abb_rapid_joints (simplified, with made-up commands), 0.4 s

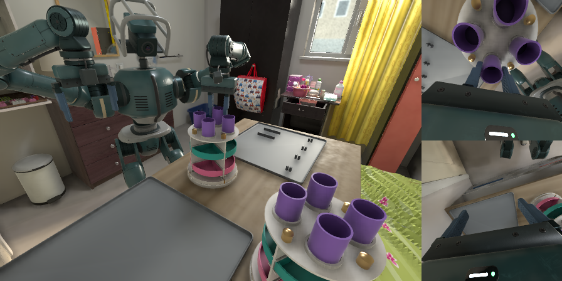R joints 134 56 -99 105 -58 110 38, 370 -261 1068, 0 0 -100, -26 96 0, 110. L joints 125 26 -104 86 -59 95 3, 464 105 1023, 0 0 -100, -81 -58 0, 41. Torso joints 258. Base. Camera 970 -287 1240, -72 52 -46, 57 82 2
T_ROB_R: MoveAbsJ [134.2,55.8,-98.9,105.2,-58.1,109.8,37.9], v10, fine, tool0;
T_ROB_R: g_MoveTo 109.6;
T_ROB_L: MoveAbsJ [125.2,25.8,-103.9,85.6,-59.1,94.8,2.9], v10, fine, tool0;
T_ROB_L: g_MoveTo 40.8;
Set_torso [257.6];
Set_base [0.0,0.0,0.0];

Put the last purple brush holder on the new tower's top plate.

T_ROB_L: MoveAbsJ [124.6,26.2,-104.2,86.6,-59.7,93.9,3.3], v30, fine, tool0;
T_ROB_L: g_MoveTo 35.0;
Set_base [0.0,-0.2,0.0];
